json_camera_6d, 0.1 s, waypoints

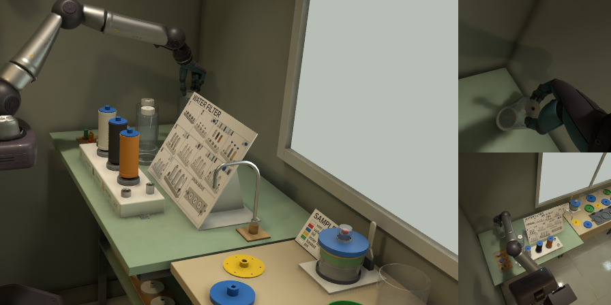R -145 -223 2100, -9 93 35, 60 -23 76, 34, tips 15 21 124, 23 70 125, 6 70 126, -10 40 59, -21 40 53. Base. Camera 744, 8 -93 -35
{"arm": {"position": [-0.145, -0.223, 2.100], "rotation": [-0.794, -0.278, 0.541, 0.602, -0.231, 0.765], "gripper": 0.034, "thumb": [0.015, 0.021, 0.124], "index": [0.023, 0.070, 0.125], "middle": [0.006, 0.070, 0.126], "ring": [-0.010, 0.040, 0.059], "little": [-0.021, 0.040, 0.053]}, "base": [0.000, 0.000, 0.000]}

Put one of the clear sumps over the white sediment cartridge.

{"arm": {"position": [-0.158, -0.296, 2.062], "rotation": [-0.857, -0.247, 0.451, 0.508, -0.264, 0.820], "gripper": 0.020, "thumb": [0.017, 0.045, 0.118], "index": [0.022, 0.057, 0.122], "middle": [0.005, 0.058, 0.122], "ring": [-0.010, 0.041, 0.057], "little": [-0.021, 0.041, 0.052]}, "base": [0.001, 0.000, 0.000]}
